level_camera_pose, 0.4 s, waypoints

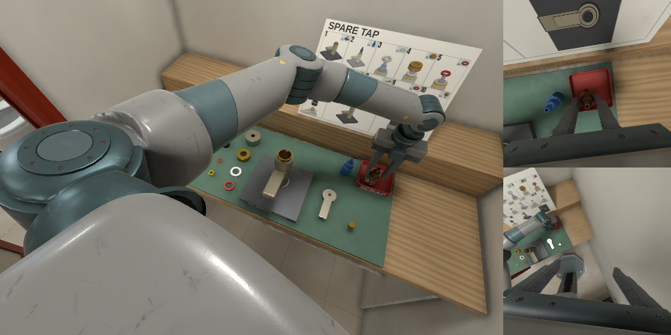R 415 -59 92, 12 99 -7, 54 -12 -83, 128. L 413 649 420, 0 100 0, 90 0 -43, 40. Base. Head 44 56. Camera 717, 0 83 56, 100 0 0
R604485273512599493554488417128 L603662355500600500590500457040 B500500500 E500500

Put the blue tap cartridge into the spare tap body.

L597647358500600500590500457040 E499500
